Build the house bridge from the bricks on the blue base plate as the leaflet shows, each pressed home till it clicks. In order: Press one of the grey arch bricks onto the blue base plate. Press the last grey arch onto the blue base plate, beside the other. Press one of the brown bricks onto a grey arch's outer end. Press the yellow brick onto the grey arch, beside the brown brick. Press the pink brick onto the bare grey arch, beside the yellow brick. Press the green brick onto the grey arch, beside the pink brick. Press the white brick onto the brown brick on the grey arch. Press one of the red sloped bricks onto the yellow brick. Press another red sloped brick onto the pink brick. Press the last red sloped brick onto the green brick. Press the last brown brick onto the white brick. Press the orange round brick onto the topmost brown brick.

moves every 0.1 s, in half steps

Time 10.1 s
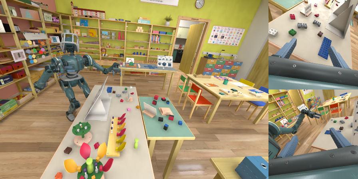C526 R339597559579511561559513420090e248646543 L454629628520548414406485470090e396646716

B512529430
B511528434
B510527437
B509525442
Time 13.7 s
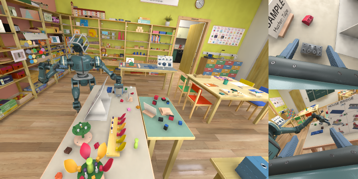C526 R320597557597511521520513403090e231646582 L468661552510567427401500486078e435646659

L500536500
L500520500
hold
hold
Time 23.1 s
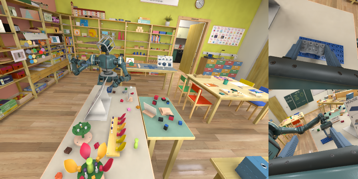C526 R362597620598511485483513402090e288646676 L432661585426567494492500600062e490646658

L493506500
hold
L500500500
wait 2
L500502500
hold
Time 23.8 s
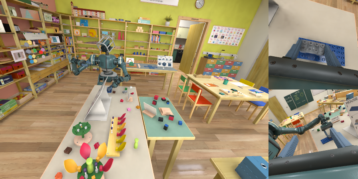C526 R362597620598511485483513402090e289646676 L430662585426567494492500600062e489646658

L500504500
L500508500
L500516500
L500524500501500497500
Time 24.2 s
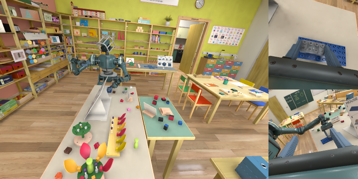C526 R362597621598511485483513402090e289646676 L430663585426567494492501600062e489647659

L501536502501500494500
L503544501500500493500
L504546502
hold
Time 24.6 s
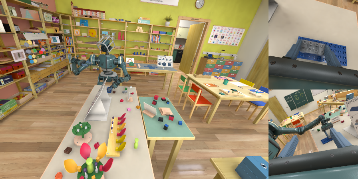C526 R362597621598511485483512402090e289646676 L430664585426567493492501600062e489646659

hold
L503546501502500492500
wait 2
L501532502501500494500
L501518502501500497500
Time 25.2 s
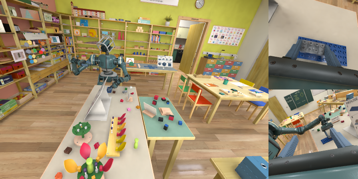C526 R362597621598511485483513402090e289646676 L430664585426567493492501600062e489647659

L500510500
L500502500500500500514
hold
L500500500
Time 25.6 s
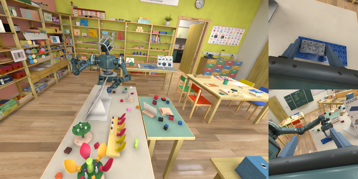C526 R362597620598511485483513402090e288646676 L430664585426567493492501600076e489647659

hold
hold
hold
L500492500500500500512
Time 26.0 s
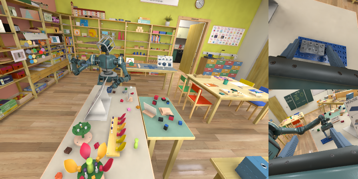C526 R362597620598511485483513402090e288645676 L430664585426567493492501600076e489647659

L502482499
L509468499500498500500
L518458498500494500470
L537460495501486497500
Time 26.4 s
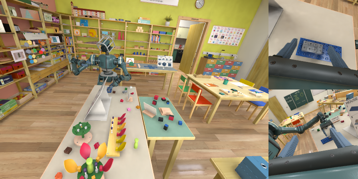C526 R362597620598511485483513402090e288646676 L433656584427567491489501599082e491644658

L559470495502478496500
L578480495504470495500e541498526
L588490496503468493500e542500532
L595496496503466493500
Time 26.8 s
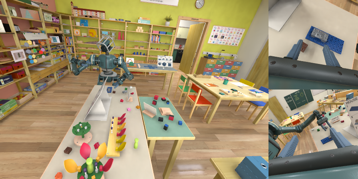C526 R362597620598511485483513402090e289646676 L451652584433571476467500594058e500643663

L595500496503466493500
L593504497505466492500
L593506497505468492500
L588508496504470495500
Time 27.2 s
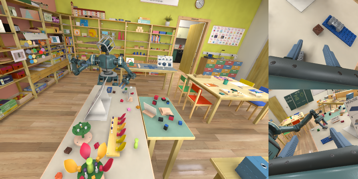C526 R362597620598511485483513402090e289646676 L472653583445575463444499583058e510641671

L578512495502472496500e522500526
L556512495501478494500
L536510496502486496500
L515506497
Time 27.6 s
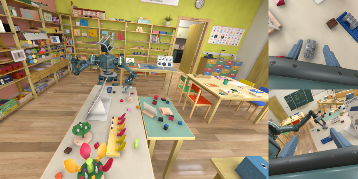C526 R362597620598511485483513402090e288646676 L483655582452577457432499574058e513641676

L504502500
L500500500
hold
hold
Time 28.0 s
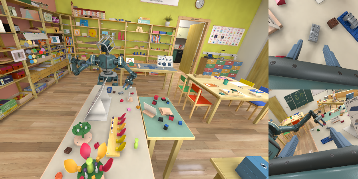C526 R362597620598511485483513402090e288646676 L483655582452577457432500574058e514641676

hold
hold
L485500488500502500492
L469500475499504498488
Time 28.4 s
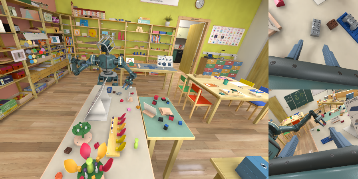C526 R362597621598511485483513402090e288646676 L481655580452577457433500575051e513641675

L457506463499506498500
L455514460500506500500
L469534470
L488546489
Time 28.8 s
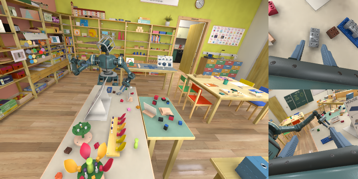C526 R362597620598511485483513402090e288646676 L473660573451577459436500577046e506641667

L497540499
L498526501
L500512500
hold
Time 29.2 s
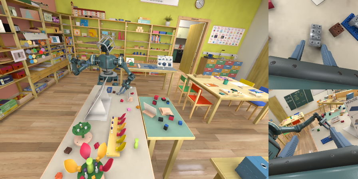C526 R362597620598511485483513402090e288646676 L473665573451577459436500577046e506643668

hold
L500500500500500500460
L500500500500500500460
L500500500500500500460
L500500500500500500467
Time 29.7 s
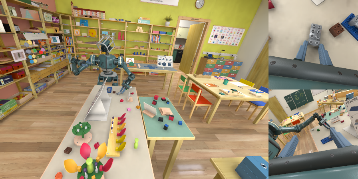C526 R362597620598511485483513402090e288646676 L473665573451577459436500577031e506643668

hold
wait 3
L500500500500500500514
hold
hold
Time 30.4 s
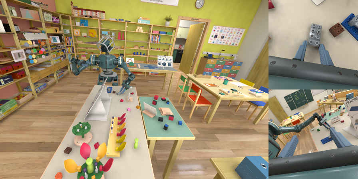C526 R362597620598511485483513402090e288646676 L473665573451577459436500577039e506643668

hold
hold
hold
L496500498
L491500494
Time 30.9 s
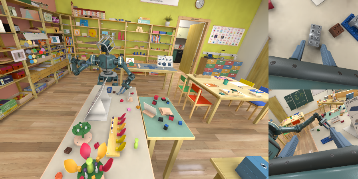C526 R362597620598511485483513402090e288646676 L472665573451577459436500577044e505643668

L488500489
L486500485
L483500485500498500500
L481500486
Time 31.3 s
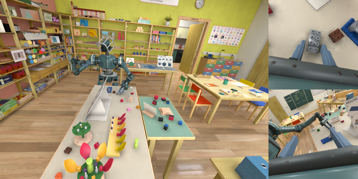C526 R362597620598511485483513402090e288646676 L469665570451577458435500576044e503643665

L484500486
L487500487
L489500490
hold
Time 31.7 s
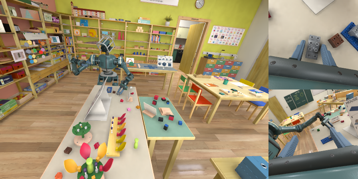C526 R362597620598511485483513402090e288646676 L466665567451577458435500576044e501642663

hold
L501500502498500501460
L501500502500500500460
L502500499500500500460
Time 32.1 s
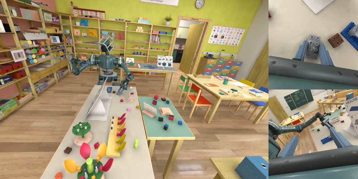C526 R362597620598511485483513402090e288646676 L466665567451577458435500576031e501642663

L501500497500500500466
hold
hold
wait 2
L498492501
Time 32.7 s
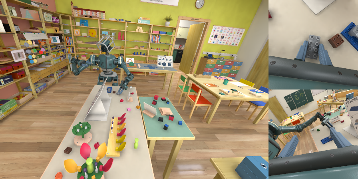C526 R362597620598511485483513402090e288646676 L466665567451577458435500576030e501642663

L498480501500498500500
L492460503500492500500e499496498
L482444505500486500500
L475430509500478500500
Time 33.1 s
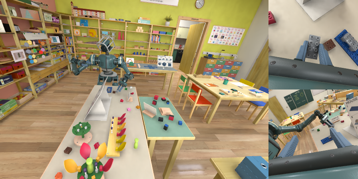C526 R362597620598511485483513402090e289645676 L464657568454576455431500572030e501641662

L475422516500470500500
L477420527500466500500
L476428537500466500500
L465454549500464500500e497508502
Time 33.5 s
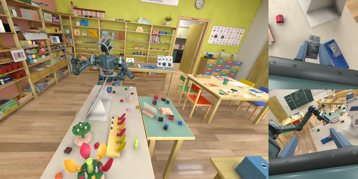C526 R362597621598511485484513402090e289646676 L458639575468576444413501550030e503639662

L453482559500462500500e487522506
L444510565500462500500e478530507
L439528563501464502500e474532505
L438540559501464502500e483516499
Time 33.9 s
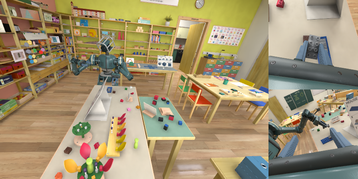C526 R362597620598511485483513402090e288646676 L445642589485576437403500523030e499645664

L439546553502464499500e491496489
L443548551502466499500e488486482
L447548546501468502500e482486476
L461536535501476502500e485486476
